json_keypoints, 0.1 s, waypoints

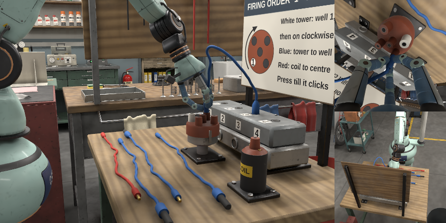R 523 -16 150, 40 -23 -89, 7 97 -22, 9, tips 0 -10 145, 13 8 145, -12 5 146. Base. Camera 102 -856 326, 33 92 -21, 94 -34 -1
{"arm": {"points": [474.4, 11.3, 256.1, 521.5, -30.6, 153.0, 523.7, -2.3, 146.5], "thumb": [0.0, -10.1, 145.1], "index": [12.6, 8.1, 145.5], "middle": [-11.8, 4.6, 145.5]}, "base": [0.0, 0.0, 0.000]}

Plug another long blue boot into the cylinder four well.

{"arm": {"points": [475.5, 11.3, 257.0, 522.1, -39.2, 155.9, 525.9, 5.9, 145.8], "thumb": [0.0, 15.3, 127.8], "index": [-20.4, -11.9, 117.5], "middle": [22.0, -12.5, 116.7]}}
